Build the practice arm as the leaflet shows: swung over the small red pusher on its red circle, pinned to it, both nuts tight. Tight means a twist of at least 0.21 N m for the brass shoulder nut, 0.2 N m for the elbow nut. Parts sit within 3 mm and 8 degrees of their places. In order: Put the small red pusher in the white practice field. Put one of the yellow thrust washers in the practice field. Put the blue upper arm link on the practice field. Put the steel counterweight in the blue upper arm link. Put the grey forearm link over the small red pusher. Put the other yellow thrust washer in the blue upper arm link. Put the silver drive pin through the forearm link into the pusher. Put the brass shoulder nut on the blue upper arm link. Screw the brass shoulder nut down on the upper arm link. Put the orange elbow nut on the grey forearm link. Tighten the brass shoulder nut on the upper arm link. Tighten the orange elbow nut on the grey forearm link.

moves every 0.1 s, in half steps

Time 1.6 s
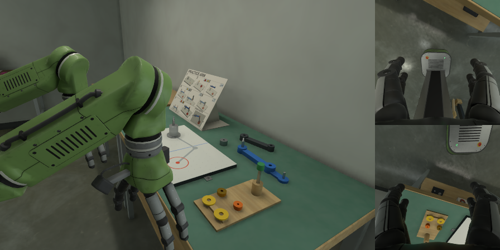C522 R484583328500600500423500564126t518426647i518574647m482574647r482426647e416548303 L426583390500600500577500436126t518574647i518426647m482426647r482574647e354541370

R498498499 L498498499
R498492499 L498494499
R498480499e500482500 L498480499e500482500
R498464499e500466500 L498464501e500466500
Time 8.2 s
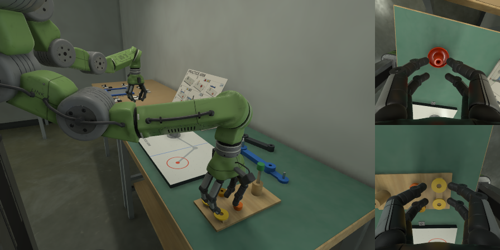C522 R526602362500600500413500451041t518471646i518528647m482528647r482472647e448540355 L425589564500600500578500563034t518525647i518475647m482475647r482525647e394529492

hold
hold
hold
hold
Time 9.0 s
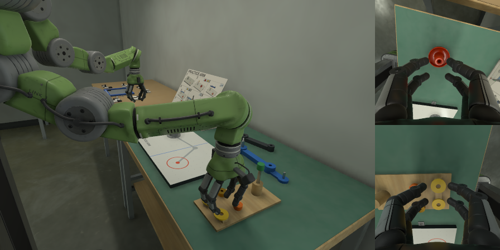C522 R526602362500600500413500451041t518471646i518528647m482528647r482472647e449540355 L425589563500600500578500563034t518525647i518475647m482475647r482525647e394529492

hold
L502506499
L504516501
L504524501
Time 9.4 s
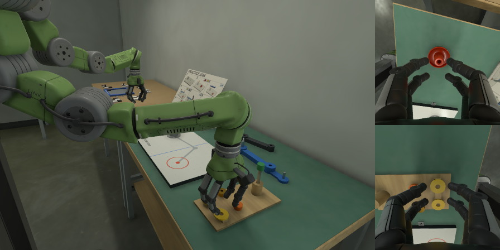C522 R526602362500600500413500451041t518471646i518528647m482528647r482472647e449540355 L426591563500600500578500563034t518525647i518475647m482475647r482525647e395529492

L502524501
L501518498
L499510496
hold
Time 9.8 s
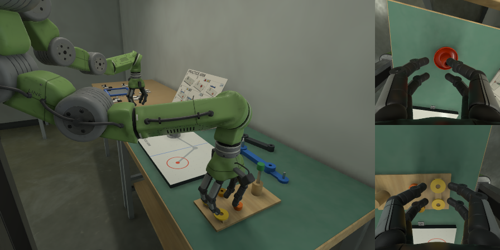C522 R526602362500600500413500451041t518471646i518528647m482528647r482472647e449540355 L426595564500600500578500563034t518525647i518475647m482475647r482525647e395530493

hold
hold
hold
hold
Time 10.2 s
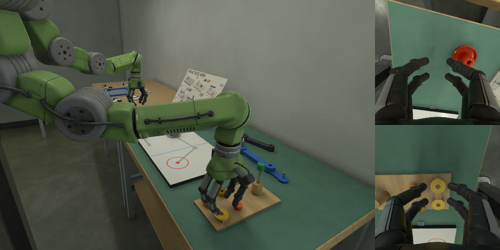C522 R526602362500600500413500451041t518471646i518528647m482528647r482472647e449540355 L426595564500600500578500563034t518525647i518475647m482475647r482525647e395531493

hold
hold
R489500484 L509484495
R479500469 L519470495
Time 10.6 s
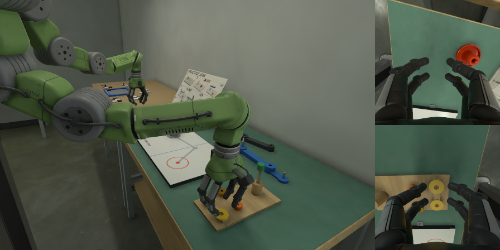C522 R524602360500600500413500451041t518471647i518528647m482528647r482472647e448540355 L428593564500600500578500563034t518525647i518475647m482475647r482525647e395530493

R466500451 L521468494
R459500443 L517474495
R466500453 L510484497
R479500470
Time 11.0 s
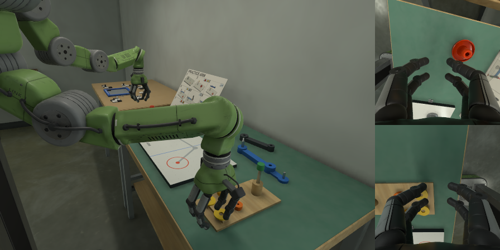C522 R518602350501600501413501451041t518472647i518528647m482528647r482472647e440541352 L431589563500600500578500563034t518525647i518475647m482475647r482525647e397528493

R490500486 L499498498
hold
hold
hold
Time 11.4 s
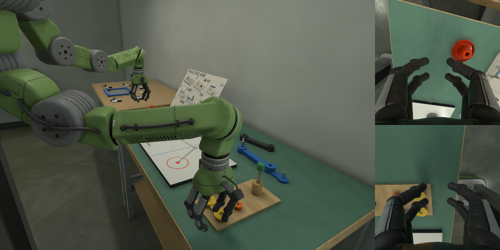C522 R517603349500600500413500451041t518472647i518528647m482528647r482472647e440541352 L431589563500600500578500563034t518525647i518475647m482475647r482525647e398528493

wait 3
L498498499
L498498499
hold
hold
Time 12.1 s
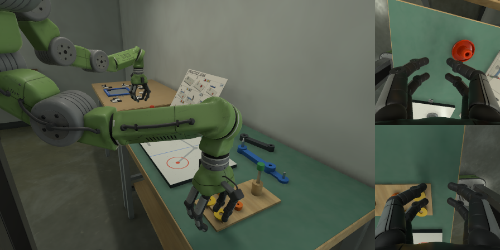C522 R517603349500600500413500451041t518472647i518528647m482528647r482472647e440541352 L431589563500600500578500563034t518525647i518475647m482475647r482525647e397528493

B504502500
B513506500
B525511499
R504502505498500501500 L504504505 B533515499
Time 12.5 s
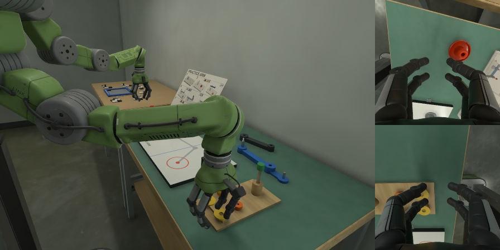C522 R519602353501600501413501451041t518472647i518528647m482528647r482472647e443541356 L433588566500600501578499563034t518525647i518475647m482475647r482525647e401528498

L507508509498500501500 B533515499
B525511500
B512505500
hold
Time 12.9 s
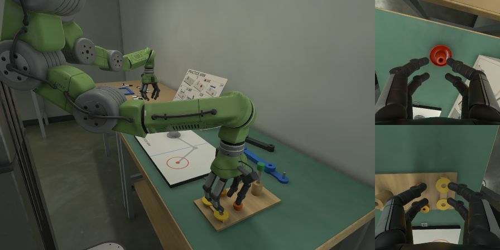C522 R529603365499600499413499451041t518471647i518528647m482528647r482472647e450541366 L443591579499600499578501563034t518525647i518475647m482475647r482525647e408528507

R486494481
hold
hold
L508508508
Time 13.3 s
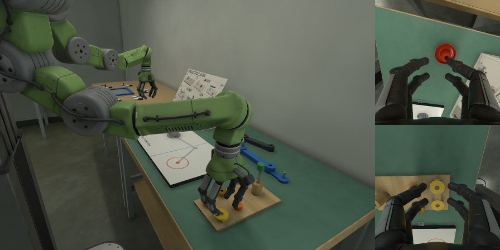C522 R526602361501600501413501451041t518472647i518528647m482528647r482472647e449541365 L440588575501600500578499563034t518525647i518475647m482475647r482525647e408528506

hold
hold
hold
hold
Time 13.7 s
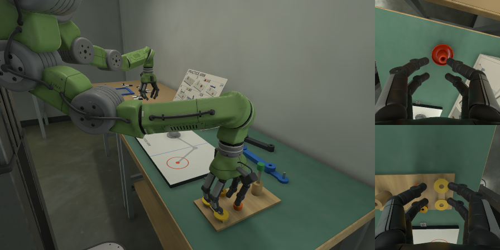C522 R528603363500600500413500451041t518472647i518528647m482528647r482472647e450541365 L442589577500600500578500563034t518525647i518475647m482475647r482525647e408528507

hold
L498504494
L501516498
L499524498
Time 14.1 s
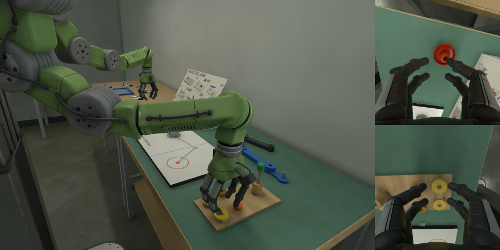C522 R527603362500600500413500451041t518472647i518528647m482528647r482472647e450541365 L441590576500600500578500563034t518525647i518475647m482475647r482525647e408529506

L499524496
L496518495
L496508495
hold
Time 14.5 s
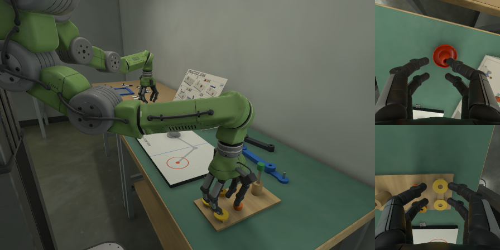C522 R527603363500600500413500451041t518472647i518528647m482528647r482472647e450541365 L441595576500600500578500563034t518525647i518475647m482475647r482525647e407530506

L498500499
hold
hold
L499498498
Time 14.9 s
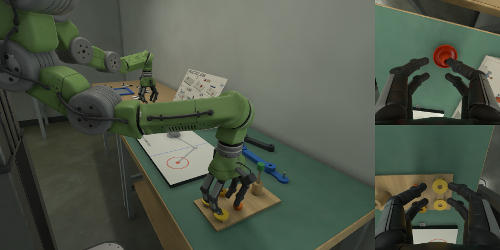C522 R527603363500600500413500451041t518472647i518528647m482528647r482472647e450541365 L441595576500600500578500563034t518525647i518475647m482475647r482525647e407530506

hold
hold
L506504507
L516512514
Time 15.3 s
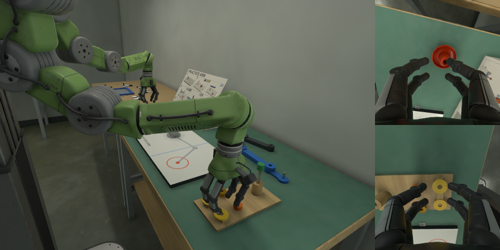C522 R527602362500600500413500451041t518472647i518528647m482528647r482472647e450541365 L442596577500600500578500563034t518525647i518475647m482475647r482525647e408530507

L519526517
R500500500 L517540516502500499500
L509544510
L502538501t500497500i500503500m500503500r500497500
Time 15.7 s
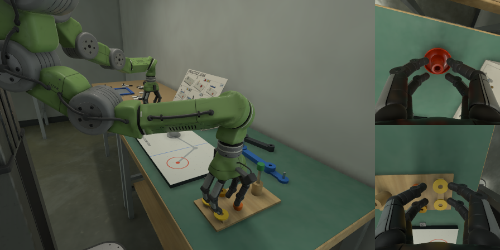C522 R527603363500600500413500451041t518472647i518528647m482528647r482472647e450541365 L445604580500600500578500563034t518525647i518475647m482475647r482525647e411527511

L499524496t500491500i500508500m500508500r500492500
L499514496t500487500i500512500m500512500r500488500
L499504498t500489500i500512500m500512500r500488500
Lt500493497i500511496m500511496r500489496
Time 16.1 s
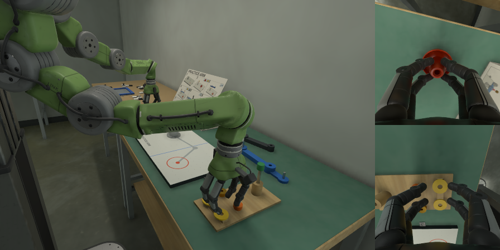C522 R527603363500600500413500451041t518472647i518528647m482528647r482472647e450541365 L445607580500600500578500563010t518512647i518487647m482486647r482513647e411527512

Lt500484492i500523489m500523489r500477489
Lt500486493i500520490m500520490r500480490
Lt500485493i500521489m500521489r500478489
Lt499484492i500524487m500523487r500475487
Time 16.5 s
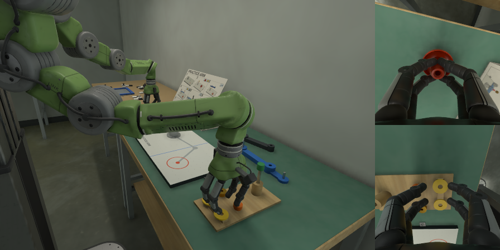C522 R527603363500600500413500451041t518472647i518528647m482528647r482472647e450541365 L445607580500600500578500563000t520507644i518492644m482493644r482509644e411528512

Lt499485493i500523488m500522488r500476487
Lt499487494i500522489m500521489r500477488
L499494496t499489495i500519490m500518491r500480490
L499480498t499491495i500517491m500516492r500482491
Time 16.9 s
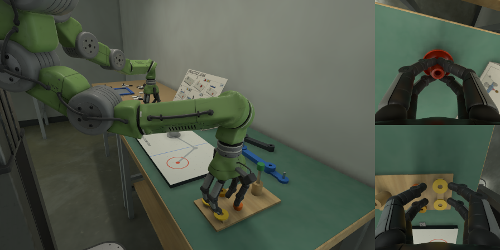C522 R527603363500600500413500451041t518472647i518528647m482528647r482472647e450541365 L445607580500600501578500563000t520506644i518492644m482493644r482509644e411528512

L499462496t498493496i500515493m500514493r500484493
L502436485500504500500t498494497i500513494m500512495r500486494
L506416469500506500500t498495497i500512495m500511495r500487494
L515406442500512500500i500511495m500510495r500487494
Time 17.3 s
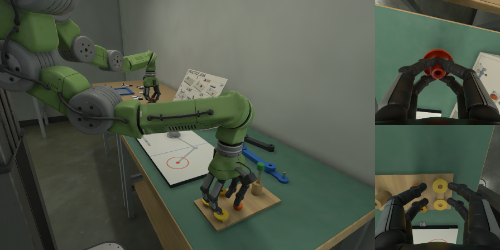C522 R527603363500600500413500451041t518472647i518528647m482528647r482472647e450541365 L446592576501600502580499560000t520507644i518492644m482493644r482509645e410529507

L524410414498520501500r500488495
L531420396498524501500t499495498i500510496
L535434386499524502500t499494497i500511495
L536460382497526503500
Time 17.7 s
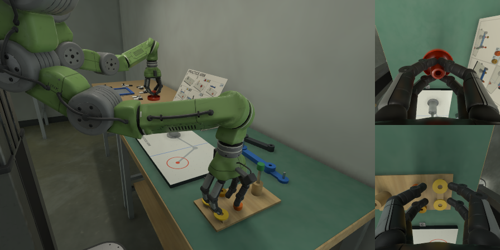C522 R527603362500600500413500451041t518472647i518528647m482528647r482472647e450541365 L453577554501600502589498546000t520507644i518492644m482493644r482509645e409531493

L537482380496528501500
L537496380496528501500
L535500380496528501500
L535500380496528501500
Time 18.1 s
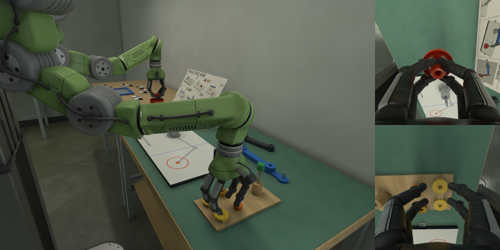C522 R527603363500600500413500451041t518472647i518528647m482528647r482472647e450541365 L461576529501600501596499527000t520507644i518492644m482493644r482509645e407533478

L534500378498528501500
L534500378498528501500
L536500378498528501500
L535500380498526501500
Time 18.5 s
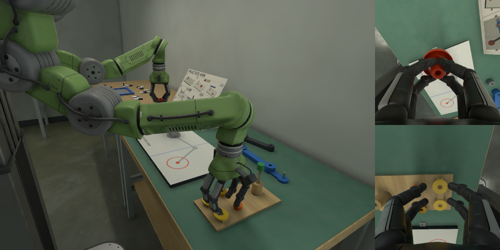C522 R527603362500600500413500451041t518472647i518528647m482528647r482472647e450541365 L469576503501600502600499507000t520507644i518492644m482493644r482509645e405535467

L535500380498526501500
L535500380498528501500
L535500380498528501500
L535500380496528499500
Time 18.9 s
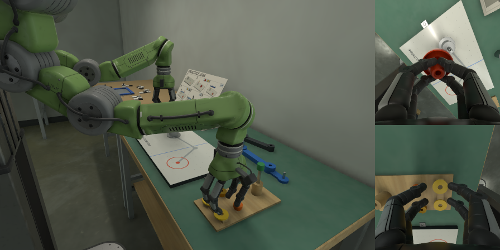C522 R527603362500600500413500451041t518472647i518528647m482528647r482472647e450541365 L477576478500600502599500487000t520507644i518492644m482493644r482509645e405535459

L535500380496528499500
L535502380498528501500
L535506380500526500500
L534528383498526499500
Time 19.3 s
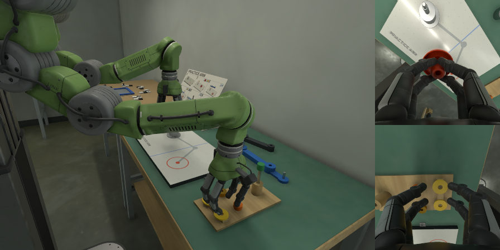C522 R527603362500600500413500451041t518472647i518528647m482528647r482472647e450541365 L485577453500600501595501468000t520507644i518492644m482493644r482509645e410535453

L533550387498526499500
L531566394498526499500
L528572401498522499500
L520570424497518497500
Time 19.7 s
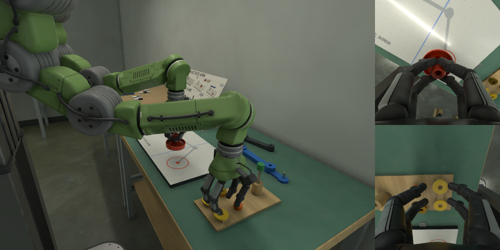C522 R527603362500600500413500451041t518472647i518528647m482528647r482472647e450541365 L492591431499600501588501452000t520507644i518492644m482493644r482509645e417540446

L513560449497512497500
L505538474
L501520489499502498500
L498510499
